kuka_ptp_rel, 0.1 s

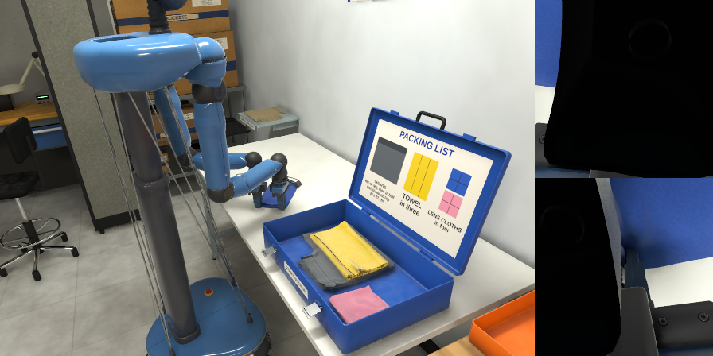R joints -11 -8 104 1 -95 -114, 386 -151 14, 3 2 -100, 82 57 4, 8. L joints -50 1 95 -2 -95 -5, 317 -63 13, 3 1 -100, -82 -57 -3, 11. Torso joints 737. Base. Camera -447 -1327 850, 49 76 -43, 82 -57 -7

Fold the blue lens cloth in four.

R: PTP_REL {A1 -0.14, A2 0.22, A3 -0.31, A4 0.00, A5 0.08, A6 0.14}
R: GRIP(8.2)
L: PTP_REL {A1 0.14, A2 0.07, A3 -0.09, A4 0.01, A5 0.02, A6 -0.14}
L: GRIP(9.3)
